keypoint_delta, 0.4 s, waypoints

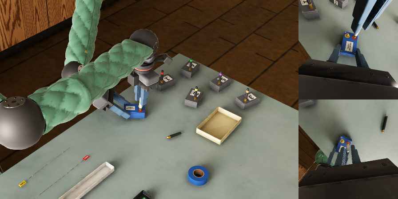R 22 1004 1237, 0 100 0, 61 0 -79, 18. L -24 1060 1249, 77 64 1, 1 0 -100, 44. Camera 1879, 3 63 78, 100 -5 0

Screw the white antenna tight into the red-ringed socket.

R500500500511500486489500514 L500500500500501510501501490
